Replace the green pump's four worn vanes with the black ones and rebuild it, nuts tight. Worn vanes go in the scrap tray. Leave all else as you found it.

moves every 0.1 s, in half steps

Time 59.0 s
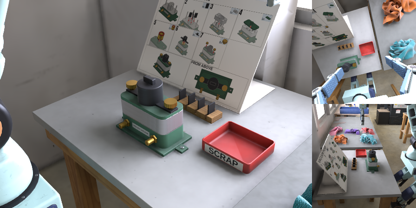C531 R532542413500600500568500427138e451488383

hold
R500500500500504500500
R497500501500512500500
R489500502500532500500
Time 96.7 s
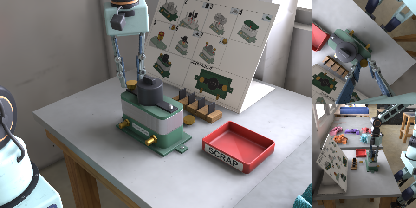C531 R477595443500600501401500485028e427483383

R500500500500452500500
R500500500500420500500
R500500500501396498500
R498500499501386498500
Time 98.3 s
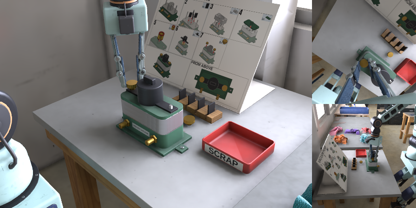C531 R477595443501600500598499522028e430483381

R499500497499384502500
R499500497499382502500
R499500497499382502500
R501500498499382502500e498502503
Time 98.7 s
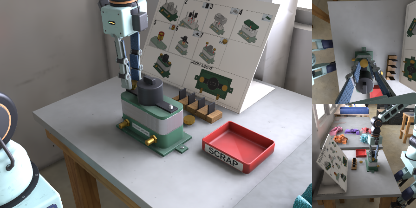C531 R477595443501600500545499589028e430482381

R501500498499384502500
R501500498498386499500
R501500498498388499500
R501500498498410499500
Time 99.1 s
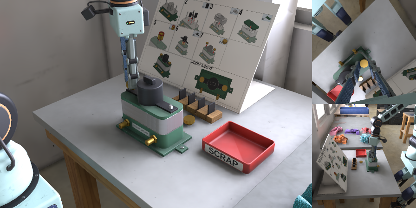C531 R477595443500600500461500592028e430483381

R501500498500438500500
R501500498500468500500
hold
hold
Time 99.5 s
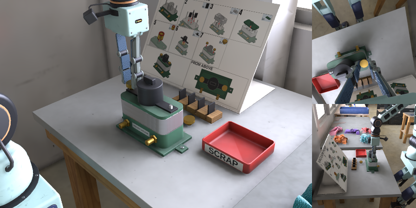C531 R477595443500600500436500577028e430483380

R500500500498522499510
R500500500498548499506
R500500500500578500500
R500500500498600499500
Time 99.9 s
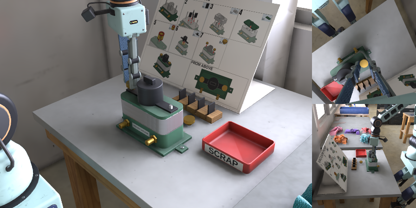C531 R477595443500600500465500594028e430483381

R500500500498608499500
R500500500500610500500
R500500500498610499500
R500500500498610499500
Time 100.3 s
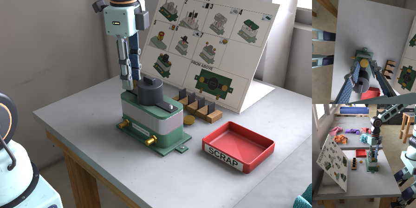C531 R477595443500600500546500589034e430483381

R500500500500610500500
R500500500500610500500
R500500500500612500500
R500500500500612500500
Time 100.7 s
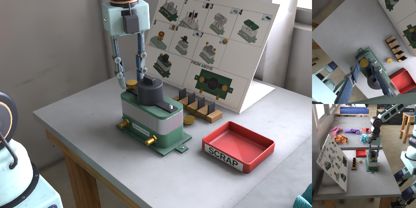C531 R477595443500600500597500526034e430483382

R500500500500610500500
R500500500500610500500
R499500502500610500500
R499500502500612500500
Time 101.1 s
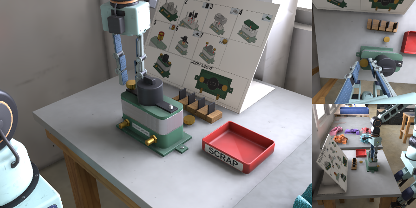C531 R477595443500600500589500454034e429483382

R502500501500610500500
R500500500500610500500
R501500498500610500500
R500500500500610500500e491500506
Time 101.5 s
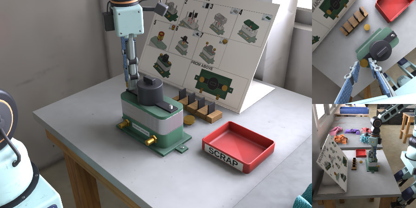C531 R477595443500600500515500401034e429483382

R500500500500610500500
R499500502500610500500
R501500498500612500500
R500500500500610500500
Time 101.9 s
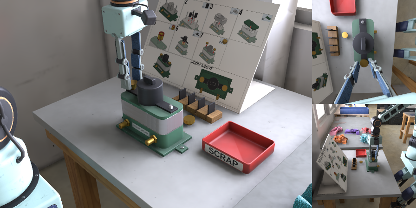C531 R477595443500600500445500417034e427483383

R500500500500610500500
R500500500500610500500
R500500500500610500500
R500500500500606500500
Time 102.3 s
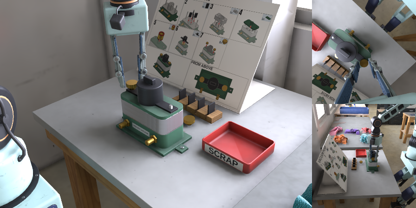C531 R477595443500600501400500496034e427483383

R500500500500584500500
R500500500500556500487
R500500500500510500500
R500500500500464500500
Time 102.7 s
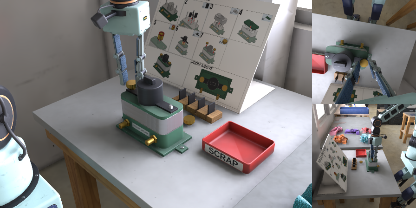C531 R477595443500600501407500536029e427483383

R500500500500422500500
R500500500500394500500
R500500500500384500500
R500500500500384500490
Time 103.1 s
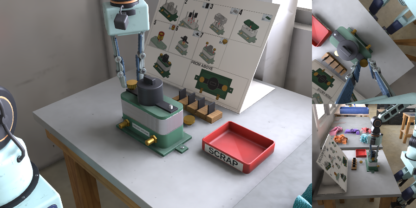C531 R477595443500600501406500466028e427483383

R500500500500384500500
R500500500500382500500
R500500500500384500500
R500500500500382500500
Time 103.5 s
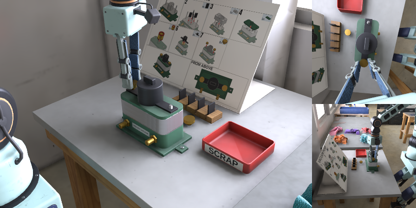C531 R477595443500600500467500406028e428483383

R500500500500384500500
R500500500500384500500
R500500500502384501500
R500500500502382501500
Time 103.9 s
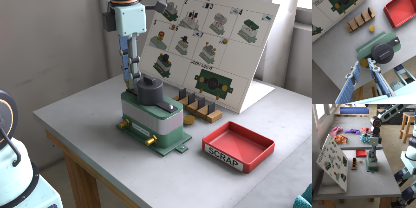C531 R477594443500600500552500414028e429483382

R500500500502380501500
R500500500502382501500
R500500500502384501500
R500500500501382503500
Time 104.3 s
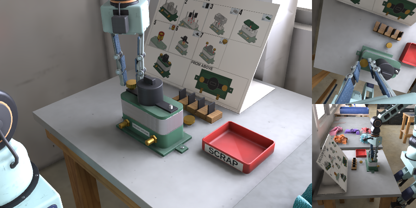C531 R477594443500600500599500488028e430483382

R500500500499384502500
R500500500499384502500
R500500500501384503500
R500500500499384502500
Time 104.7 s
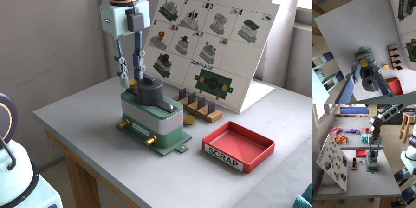C531 R477594443501600500572500569028e430483381

R500500500499384502500
R500500500499388502500
R500500500499408502500
R500500500500436500500
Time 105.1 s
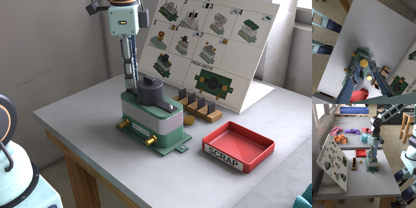C531 R477594443500600500501500600028e431483380

R500500500500468500500
R500500500500490500500
hold
hold
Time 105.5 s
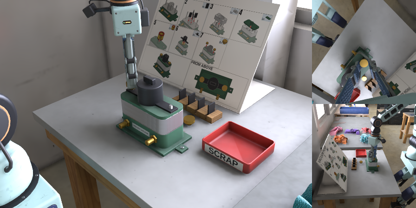C531 R477594443500600500486500599028e431483380

R500500500500522500510
R500500500500548500506
R498500499500580500500e493500507
R498500499500606500500
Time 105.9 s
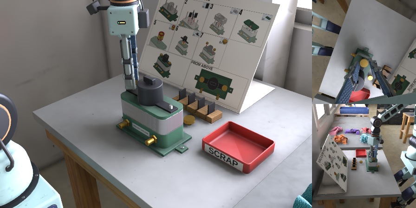C531 R477594443500600500522500598035e430483381

R499500502498614499500
R503500499497616501500
R500500500500618500500
R500500500500618500500
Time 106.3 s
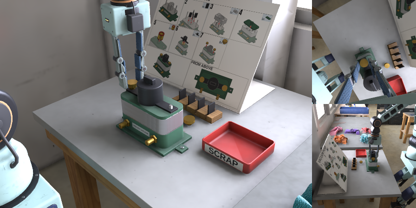C531 R477594443500600499589500545034e429483382

R500500500500616500500
R502500501500618500500
R500500500500616500500
R500500500500616500500
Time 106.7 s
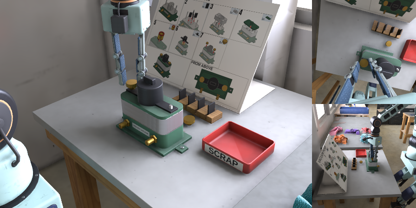C531 R477594443499600500592500460034e429483382

R500500500500618500500
R500500500500618500500
R500500500500616500500
R500500500500616500500
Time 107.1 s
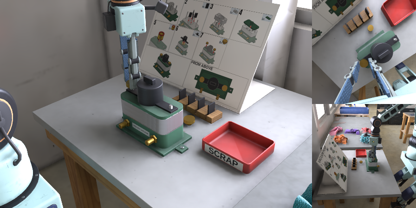C531 R477594443500600500526501403034e429483382

R500500500500616500500
R500500500500618500500
R500500500500618500500
R498500499500616500500
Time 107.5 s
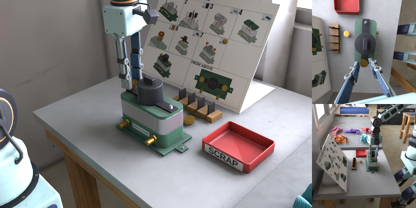C531 R477594443500600501451501413034e428483382

R498500499500616500500
R500500500500618500500
R499500502500618500500
R500500500500612500500
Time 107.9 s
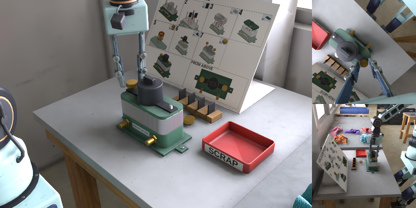C531 R477594443500600501400500494034e427483383

R500500500500590500500e492502509
R500500500500560500487
R499500502500510500500
R501500498500464500500
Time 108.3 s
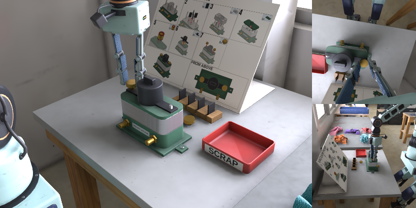C531 R477594443501600501407500536029e426483383

R500500500500422500500
R500500500500394500500
R500500500500384500500
R500500500500382500490
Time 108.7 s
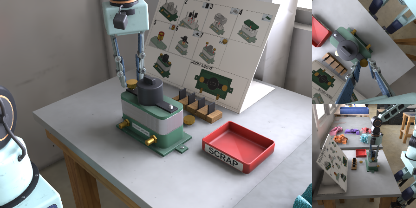C531 R477594443500600501403501478028e427483383

R500500500500380500500
R500500500500382500500
R500500500500384500500
R500500500500382500500
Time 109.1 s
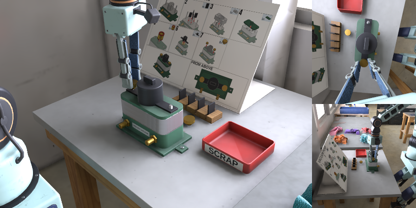C531 R477594443500600501467501406028e428483383

R500500500500384500500
R500500500500384500500
R500500500500384500500
R500500500500382500500
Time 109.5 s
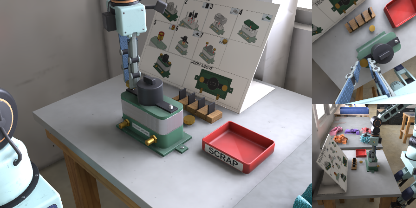C531 R477594443500600500552500414028e429483382

R500500500500382500500
R500500500500384500500
R500500500500382500500
R500500500500382500500
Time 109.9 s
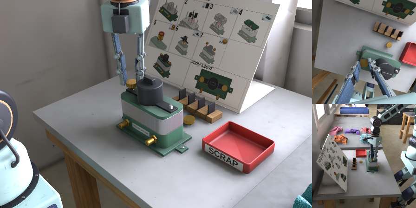C531 R477594443500600500599500487028e429483382

R500500500500382500500
R500500500500382500500
R500500500500384500500
R500500500500382500500
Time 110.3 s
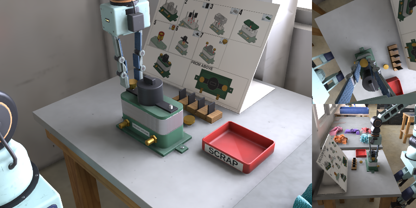C531 R477594443501600500573500569028e430483381

R500500500500382500500
R500500500499386502500
R500500500499410502500
R500500500500438500500
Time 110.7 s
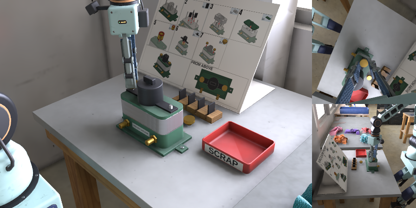C531 R477594443501600500500500600028e430483381

R498500499500468500500
hold
hold
R500500500500522500510
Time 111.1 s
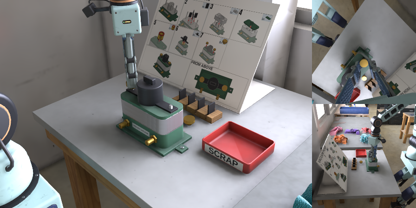C531 R477594443501600500486500599028e430483380

R500500500500550500507
R500500500500580500500
R500500500500604500500
R500500500500614500500
